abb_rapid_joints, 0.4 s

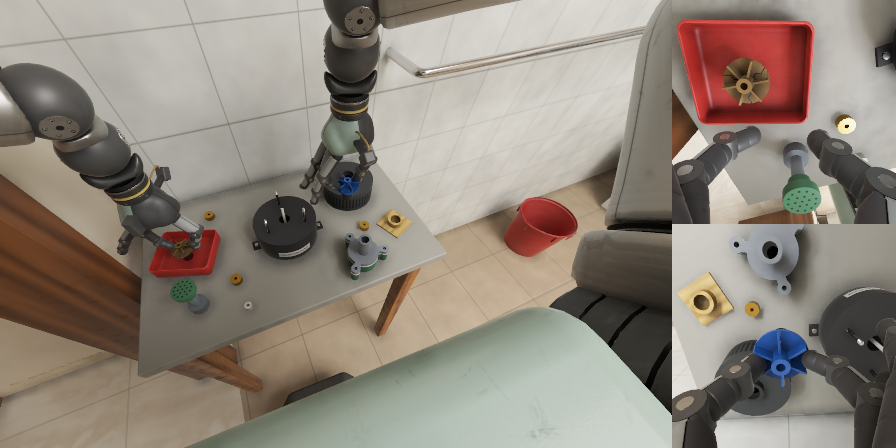R joints 134 32 -122 111 -71 31 71, 491 -177 188, -1 0 -100, -6 100 0, 28, tips 0 -24 145, 23 78 145, 0 22 147, -23 84 143. L joints 123 32 -125 109 -65 23 -127, 509 178 105, -2 -3 -100, -34 -94 3, 36, tips 0 28 145, 23 -101 131, 0 -26 146, -23 -102 129. Torso joints 638. Base. Camera 126 -25 557, 57 -20 -79, -33 -94 0
T_ROB_R: MoveAbsJ [133.6,32.3,-122.4,111.5,-70.8,31.1,70.5], vmax, fine, tool0;
T_ROB_R: g_MoveTo 28.2;
T_ROB_R: Set_thumb [0.0,-23.7,144.9];
T_ROB_R: Set_index [23.0,77.9,145.1];
T_ROB_R: Set_middle [0.0,22.2,146.7];
T_ROB_R: Set_ring [-23.0,83.6,143.3];
T_ROB_L: MoveAbsJ [123.0,32.4,-124.6,108.6,-65.4,22.5,-127.4], vmax, fine, tool0;
T_ROB_L: g_MoveTo 36.4;
T_ROB_L: Set_thumb [0.0,28.0,144.9];
T_ROB_L: Set_index [23.0,-100.7,130.9];
T_ROB_L: Set_middle [0.0,-26.2,146.3];
T_ROB_L: Set_ring [-23.0,-102.5,128.9];
Set_torso [638.3];
Set_base [0.0,0.0,0.0];

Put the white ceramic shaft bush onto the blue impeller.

T_ROB_R: MoveAbsJ [129.2,18.9,-118.3,101.0,-68.8,33.6,75.8], vmax, fine, tool0;
T_ROB_R: g_MoveTo 13.3;
T_ROB_R: Set_thumb [0.0,-5.4,138.2];
T_ROB_R: Set_index [23.0,77.8,145.2];
T_ROB_R: Set_middle [0.0,-6.3,133.9];
T_ROB_R: Set_ring [-23.0,88.2,139.2];
T_ROB_L: MoveAbsJ [123.6,31.8,-117.7,119.5,-67.5,21.0,-98.3], vmax, fine, tool0;
T_ROB_L: g_MoveTo 20.1;
T_ROB_L: Set_thumb [0.0,21.2,143.9];
T_ROB_L: Set_index [23.0,-102.0,129.6];
T_ROB_L: Set_middle [0.0,-19.3,144.8];
T_ROB_L: Set_ring [-23.0,-101.5,130.4];
